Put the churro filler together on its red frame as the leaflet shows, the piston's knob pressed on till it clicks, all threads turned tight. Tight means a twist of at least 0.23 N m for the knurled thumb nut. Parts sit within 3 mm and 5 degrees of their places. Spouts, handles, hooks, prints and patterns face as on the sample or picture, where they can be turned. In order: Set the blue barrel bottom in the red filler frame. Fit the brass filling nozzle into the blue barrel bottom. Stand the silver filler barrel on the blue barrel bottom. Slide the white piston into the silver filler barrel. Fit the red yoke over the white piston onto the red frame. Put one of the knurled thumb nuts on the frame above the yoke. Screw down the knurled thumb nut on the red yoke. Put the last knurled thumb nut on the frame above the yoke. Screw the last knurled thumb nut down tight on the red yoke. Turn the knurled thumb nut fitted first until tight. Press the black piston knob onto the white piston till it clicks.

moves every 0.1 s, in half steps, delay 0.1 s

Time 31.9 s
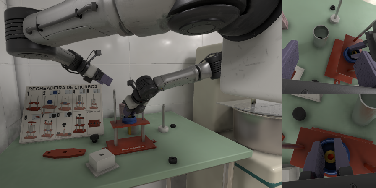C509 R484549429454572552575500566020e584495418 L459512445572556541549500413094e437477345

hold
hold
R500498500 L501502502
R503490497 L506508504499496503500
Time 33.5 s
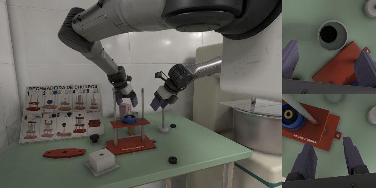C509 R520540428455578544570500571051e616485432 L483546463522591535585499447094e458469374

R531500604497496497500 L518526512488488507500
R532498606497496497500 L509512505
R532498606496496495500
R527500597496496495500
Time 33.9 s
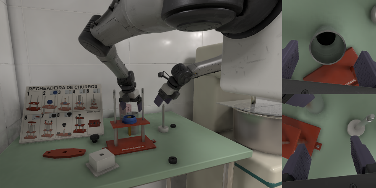C509 R527540450456581540568500573068e626482434 L488552466514595528590500456094e467471381

R524500585498496496500e508486503
R518500562499498498500
R511498541499498498500
R505498517
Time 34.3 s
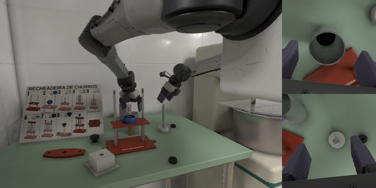C509 R532540468458583537566500575068e628479435 L488552466514595528590500456094e467471381

hold
R500500500
hold
L498502501500500500488
L498506501
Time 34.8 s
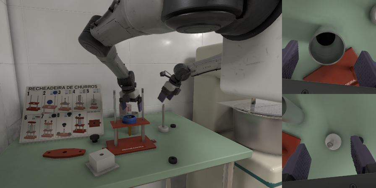C509 R532540471458583537566500575068e628479435 L488552466514595528590500456094e467471381

L501514502
L502528504
L501538506
L502540504
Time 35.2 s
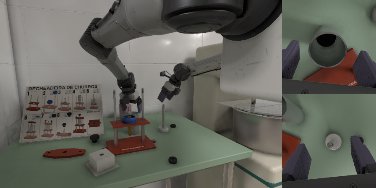C509 R532540471458583537566500575068e628479435 L488555466514595528590500456086e468474382

L502534504
L499524503
L501512502
L501504502
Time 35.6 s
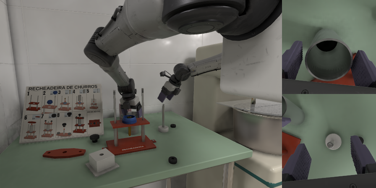C509 R532540471458583537566500575068e628479435 L488562467514595528590500456082e471480383

hold
hold
L500500500500500500478
hold
hold
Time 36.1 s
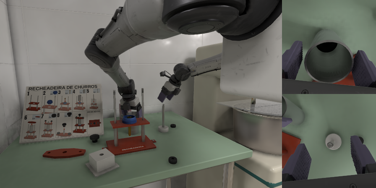C509 R532540471458583537566500575068e628479435 L488563467514595528590500456082e471481383

hold
hold
hold
hold
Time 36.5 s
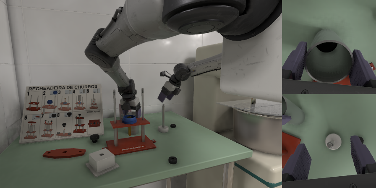C509 R532540471458583537566500575068e628479435 L488563467514595528590500456069e471481383

hold
L500490500
L500476500500502500500e496478502
L498446501500504500500e488460499
L499422503500508500500e484446494
L499402503500510500500
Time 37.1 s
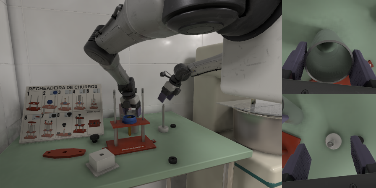C509 R533540470458583537566500575068e628479435 L489559467514595527589500454069e470477383

L500396500500510500500
R500502500 L498400490502510499500
L498412477502510499500
L497430453500510500500e462440462
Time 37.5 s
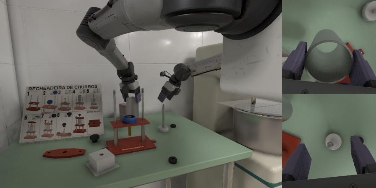C509 R533540471458583537566500575068e628479435 L489539466516595526585500448069e465464380

L498448431500510500500e454440450
L496464412500510500500e447448438
L496472401500510500500e446452432
L497478399500510500500
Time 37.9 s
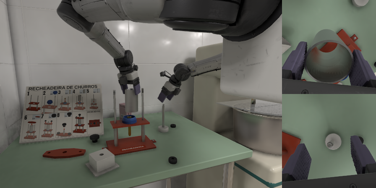C509 R533540471458583537566500575068e628479435 L488527453518595526581500442069e456452370

L497480403500510500500
L498490416499510498500
L497500434499508498500
L498508460
